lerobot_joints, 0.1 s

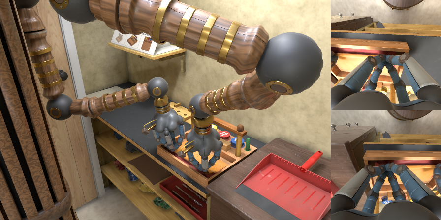R joints 65 78 -140 122 39 -53 33, 445 -281 856, 15 8 -99, 67 73 16, 2, tips 0 -10 180, 12 -3 181, 2 12 184, -9 4 180. L joints -18 -1 -25 108 -3 -97 0, 444 -94 854, 15 -9 -99, -72 68 -17, 2, tips 0 11 177, 9 1 181, 2 -10 178, -9 -3 178. Torso joints 521. Base. Camera -171 -857 1531, 54 71 -46, 78 -63 -5
{"right_j1.pos": 65.3, "right_j2.pos": 77.7, "right_j3.pos": -139.7, "right_j4.pos": 122.5, "right_j5.pos": 38.5, "right_j6.pos": -52.9, "right_j7.pos": 33.2, "right_grip.pos": 1, "right_thumb_x.pos": 0.0, "right_thumb_y.pos": -9.6, "right_thumb_z.pos": 179.6, "right_index_x.pos": 11.9, "right_index_y.pos": -2.8, "right_index_z.pos": 180.6, "right_middle_x.pos": 1.8, "right_middle_y.pos": 12.1, "right_middle_z.pos": 183.7, "right_ring_x.pos": -8.8, "right_ring_y.pos": 4.3, "right_ring_z.pos": 179.7, "left_j1.pos": -18.3, "left_j2.pos": -0.6, "left_j3.pos": -25.4, "left_j4.pos": 107.6, "left_j5.pos": -2.5, "left_j6.pos": -97.3, "left_j7.pos": 0.0, "left_grip.pos": 1, "left_thumb_x.pos": 0.0, "left_thumb_y.pos": 11.0, "left_thumb_z.pos": 177.2, "left_index_x.pos": 9.0, "left_index_y.pos": 1.4, "left_index_z.pos": 180.7, "left_middle_x.pos": 2.5, "left_middle_y.pos": -10.1, "left_middle_z.pos": 177.6, "left_ring_x.pos": -9.4, "left_ring_y.pos": -2.8, "left_ring_z.pos": 178.4, "t1.pos": 521.5, "forward.pos": 0.0, "left.pos": 0.0, "turn_left.pos": 0.0}

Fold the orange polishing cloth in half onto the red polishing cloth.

{"right_j1.pos": 64.9, "right_j2.pos": 78.1, "right_j3.pos": -139.5, "right_j4.pos": 122.4, "right_j5.pos": 40.3, "right_j6.pos": -52.9, "right_j7.pos": 32.6, "right_grip.pos": 0, "right_thumb_x.pos": 0.0, "right_thumb_y.pos": 10.8, "right_thumb_z.pos": 166.8, "right_index_x.pos": -19.0, "right_index_y.pos": 0.4, "right_index_z.pos": 160.1, "right_middle_x.pos": -0.4, "right_middle_y.pos": -24.6, "right_middle_z.pos": 160.2, "right_ring_x.pos": 20.0, "right_ring_y.pos": -0.4, "right_ring_z.pos": 159.1, "left_j1.pos": -18.2, "left_j2.pos": -0.3, "left_j3.pos": -25.3, "left_j4.pos": 107.6, "left_j5.pos": -1.8, "left_j6.pos": -98.3, "left_j7.pos": 0.5, "left_grip.pos": 0, "left_thumb_x.pos": 0.0, "left_thumb_y.pos": -6.9, "left_thumb_z.pos": 166.0, "left_index_x.pos": -23.9, "left_index_y.pos": -0.4, "left_index_z.pos": 156.0, "left_middle_x.pos": 0.3, "left_middle_y.pos": 16.7, "left_middle_z.pos": 159.0, "left_ring_x.pos": 19.4, "left_ring_y.pos": 0.4, "left_ring_z.pos": 157.9, "t1.pos": 521.6, "forward.pos": 0.0, "left.pos": 0.1, "turn_left.pos": 0.0}
